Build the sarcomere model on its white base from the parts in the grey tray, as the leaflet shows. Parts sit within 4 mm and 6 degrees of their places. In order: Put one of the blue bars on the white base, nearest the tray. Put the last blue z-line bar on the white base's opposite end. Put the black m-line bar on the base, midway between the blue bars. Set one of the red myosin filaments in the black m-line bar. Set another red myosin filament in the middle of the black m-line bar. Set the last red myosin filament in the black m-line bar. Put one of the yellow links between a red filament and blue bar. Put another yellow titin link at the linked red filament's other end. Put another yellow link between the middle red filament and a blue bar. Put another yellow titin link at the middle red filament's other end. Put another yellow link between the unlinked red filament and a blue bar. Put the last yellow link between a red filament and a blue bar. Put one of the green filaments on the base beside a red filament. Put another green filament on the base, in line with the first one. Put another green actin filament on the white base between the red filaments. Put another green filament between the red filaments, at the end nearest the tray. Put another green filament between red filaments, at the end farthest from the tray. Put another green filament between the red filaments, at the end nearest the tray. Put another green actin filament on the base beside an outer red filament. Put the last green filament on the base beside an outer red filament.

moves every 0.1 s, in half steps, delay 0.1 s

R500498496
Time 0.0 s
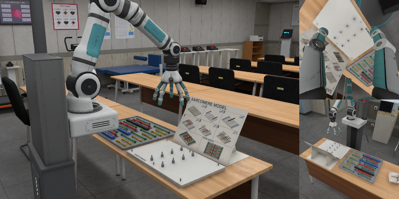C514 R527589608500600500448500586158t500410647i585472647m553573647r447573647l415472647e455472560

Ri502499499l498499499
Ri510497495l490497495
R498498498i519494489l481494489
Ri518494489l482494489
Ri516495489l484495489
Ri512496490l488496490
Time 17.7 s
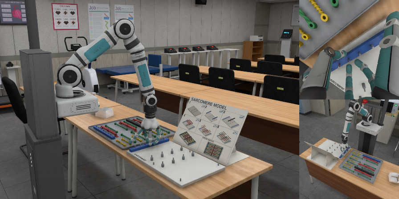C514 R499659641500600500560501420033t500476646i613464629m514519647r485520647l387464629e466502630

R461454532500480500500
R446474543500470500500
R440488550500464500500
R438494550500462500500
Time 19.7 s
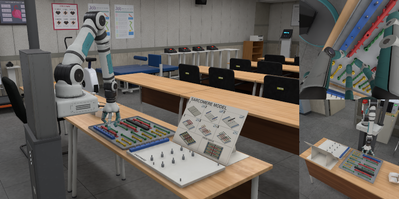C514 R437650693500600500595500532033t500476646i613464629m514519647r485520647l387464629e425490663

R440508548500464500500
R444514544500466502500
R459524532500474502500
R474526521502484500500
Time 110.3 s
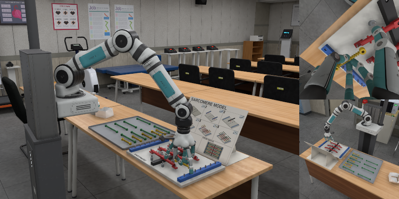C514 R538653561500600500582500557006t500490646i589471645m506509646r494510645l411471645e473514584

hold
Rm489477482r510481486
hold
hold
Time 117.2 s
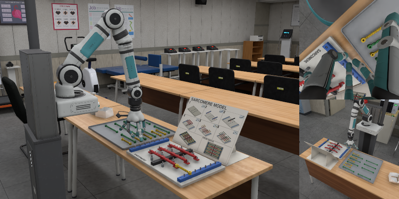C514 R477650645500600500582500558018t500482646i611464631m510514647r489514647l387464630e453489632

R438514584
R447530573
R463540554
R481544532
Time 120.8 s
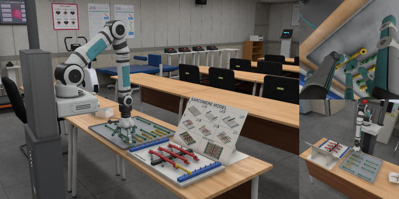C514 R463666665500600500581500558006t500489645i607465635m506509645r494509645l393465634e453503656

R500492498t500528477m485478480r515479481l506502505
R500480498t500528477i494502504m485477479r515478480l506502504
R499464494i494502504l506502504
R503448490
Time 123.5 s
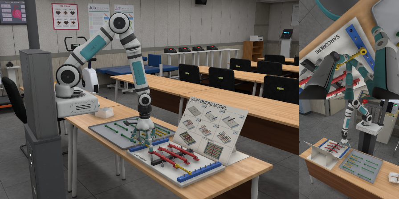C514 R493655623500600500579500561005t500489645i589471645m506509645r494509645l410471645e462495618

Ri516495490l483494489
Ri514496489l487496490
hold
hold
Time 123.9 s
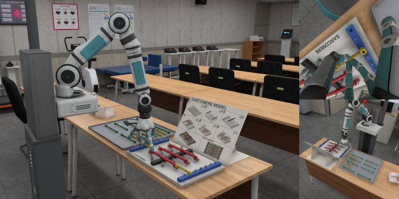C514 R493655623500600500579500561005t500489645i608465633m506509645r494509645l391465632e462495618

hold
hold
hold
R498502500502502500500
R498506500
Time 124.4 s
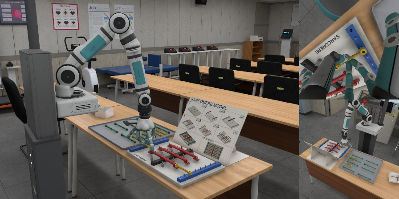C514 R493655623500600500579500561005t500489645i611464630m506509645r494509645l388464629e462495618

R498510498502502500500
R498514498
R498516498
R498516500500502500500
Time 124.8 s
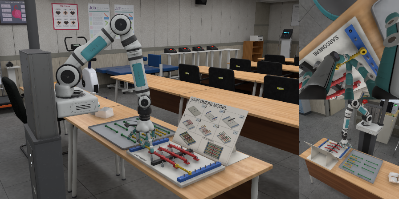C514 R492657623500600501580499560005t500489645i611464630m506509645r494509645l388464629e464496618

R498510500
hold
hold
hold
Rt500515490m492487491r508488492
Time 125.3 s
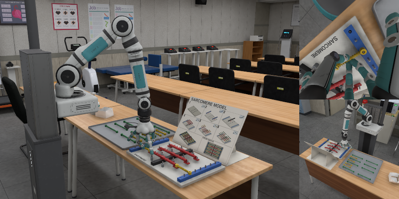C514 R492659623500600501581499559005t500489645i611464630m506509645r494509645l388464629e466498618

Rt500499500i499500500m500499500r500499500
Ri499500500m501500500r499500500
Ri501500500m501501500r499501500
Rt500501499
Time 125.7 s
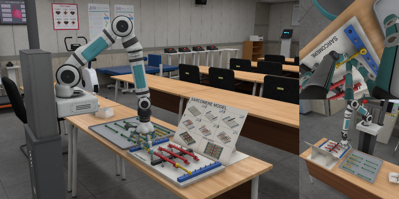C514 R492659623500600501581499559009t500486646i609465631m507510646r493510646l388464629e466498618

Rt500500499m500501499r500501499
Rt500498499m501502499r499502499
hold
hold
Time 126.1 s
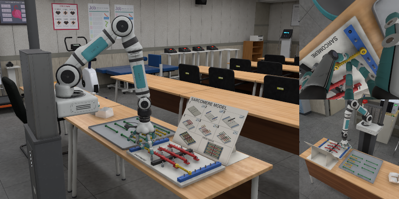C514 R492659623500600501581499559012t500485645i612464630m507511645r492512645l388464629e466498618

Rt500499501m502502501r499502501
Rt500498501i501499499m502502501r498502501l499500500
Rt500498501m502502501
Rt500498501
Rm501501501r499501501
hold
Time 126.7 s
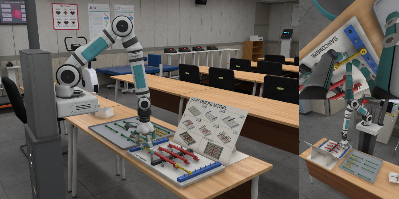C514 R492659623500600501581499559019t500482646i612464629m510514646r490514646l387464629e466498618

R498490500
R498474500
R494462517
R486458546
R481466576
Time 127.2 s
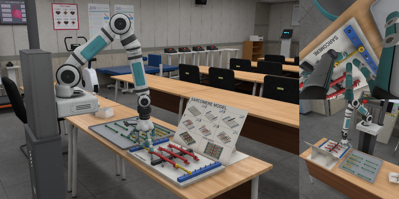C514 R492655624500600501581499559020t500482646i612464629m510515647r489515647l387464629e462495619

R475480599
R472492609
R472496611500500500500
R472500609
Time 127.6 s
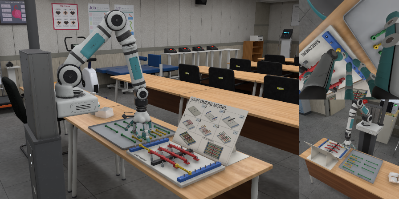C514 R487650644500600501581499559020t500482646i612464629m510515647r489515647l387464629e456491631

R470504609
R473514601
R478528588500500502500
R484540564
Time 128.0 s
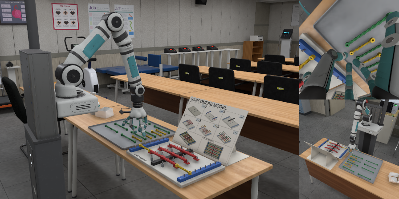C514 R481651667501600500581499559020t500482646i612464629m510515647r489515647l387464629e451494645

R491544535
R495534513
R498516502
hold
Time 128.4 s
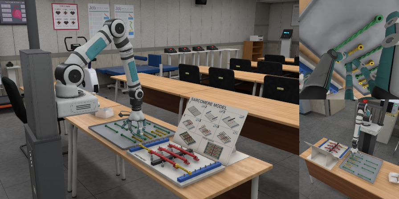C514 R478660676500600500581501559020t500482646i612464629m510515647r489515647l387464629e452501654

hold
hold
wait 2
R502498496
hold
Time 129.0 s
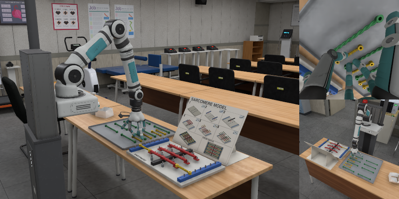C514 R478661676500600500581500559020t500482646i612464629m510515647r489515647l387464629e453502654

hold
hold
R498512498
R498526498500502498500
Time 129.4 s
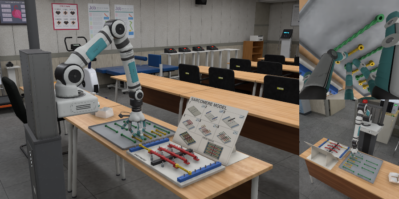C514 R479661676500600500581500559020t500482646i612464629m510515647r489515647l387464629e453502654

R500528498
R502520498
hold
hold
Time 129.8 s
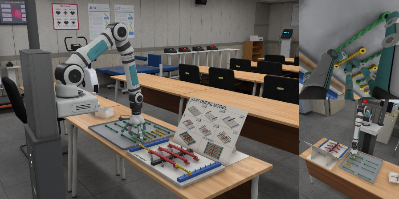C514 R479666676500600500581500558020t500482646i612464629m510515647r489515647l387464629e455506656

R498498498
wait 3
Rt500503500m498497500r502497500
Rt500505500m497495500r503496500
Rr503496500
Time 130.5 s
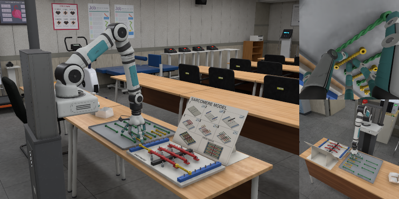C514 R478666676500600500581500558019t500482646i612464629m510515647r489515647l387464629e455506657

Rt500505500m497495499r503495499
Rt500501500m499498499r501499499
Rt500512492i498501502m493490493r507490493l502500501
Rt500523483i496501504m487482485r513482486l505501504
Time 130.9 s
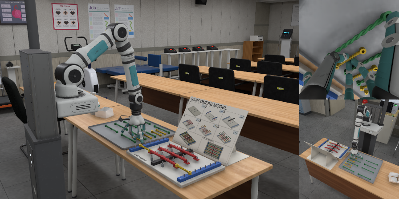C514 R478666676500600500581500558010t500487647i612464629m508511647r492511647l387464629e455506657

Rt500527479i494502505m485479481r515479482l506502505
Rt500527479i494502505m485478481r515479482l506502505
Rt500528477i494502505m484477479r515478480l506502505
R500492498i494502505l506502505
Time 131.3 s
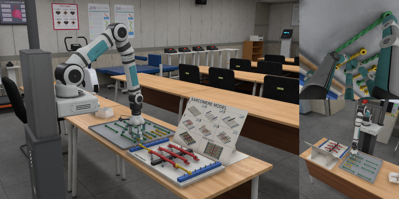C514 R478666676500600500581500558006t500489645i607465634m506509645r494509645l393465634e455506657

R500478498t500528477i494502504r515477480l506502504
R501458494i494502504m484476479l506502504
R507440487i494502504l506502504
R519434468i493502504l507502504
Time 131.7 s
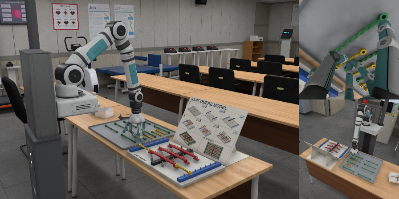C514 R479662676501600500581500558005t500489645i600468639m506509645r494509645l400468639e453503655

R537442442i493502504m485476479l507502504
R551460421
R558480412i495502502l504501502
R562492408500502500500
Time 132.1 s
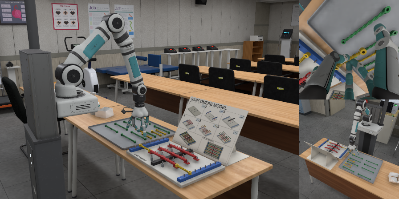C514 R486650665500600500581499558005t500489645i593470643m506509645r494509645l407470643e452494643

R561498406
R561498406i499500501l502501501
R560500408
R562498408
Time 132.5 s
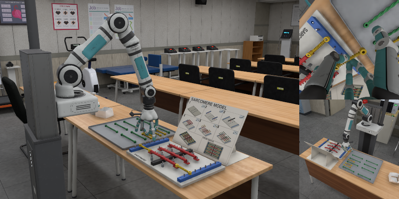C514 R499650646500600501582500558005t500489645i590471645m506509645r494509645l409470645e459494631

R559498406498502500500
R559500406
R560500408
R562498408500502498500
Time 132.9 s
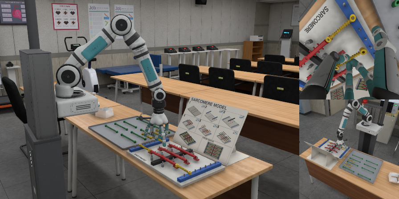C514 R513650626500600500582500557005t500489645i589471645m506509645r494509645l410471645e465497619

R560498408
R560498408
R560498408
R560498408
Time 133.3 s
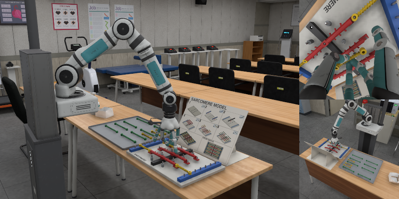C514 R526650607500600501583499556005t500489645i589471645m506509645r494509645l410471645e470502608

R560498408
R560500410498502500500
R560500410
R554504416
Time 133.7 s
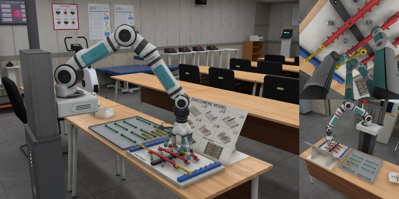C514 R540650587500600501583500556005t500489645i589471645m506509645r494509645l410471645e474510597

R545508429500502498500
R535514446
R523520466m486475478r514476479
R510518483
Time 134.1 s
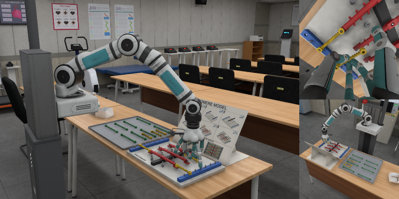C514 R551652572500600501583500555005t500489645i589471645m506509645r494509645l410471645e478520590

hold
hold
R496498500
R498498500
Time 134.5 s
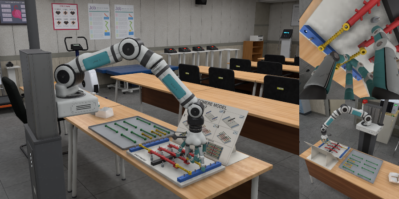C514 R552655570500600500583500555005t500489645i589471645m506509645r494509645l410471645e479523589

hold
hold
R496496504
hold
hold
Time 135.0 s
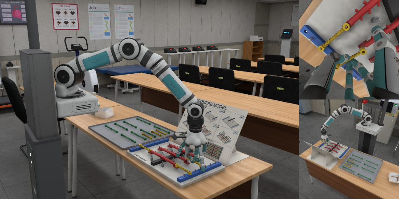C514 R552655570500600500583500555005t500489645i589471645m506509645r494509645l410471645e479523589

hold
Ri512496492l488496492
R498498500i514496491l486495491
Ri514496491l485495490
Ri514496489l486495489
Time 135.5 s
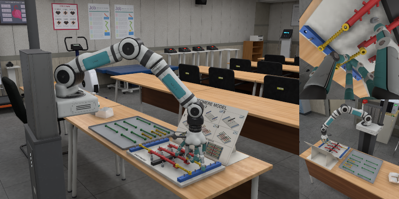C514 R552654570500600500583500555005t500489645i597468641m506509645r494509645l403468640e479523589

Ri511496491
hold
hold
hold
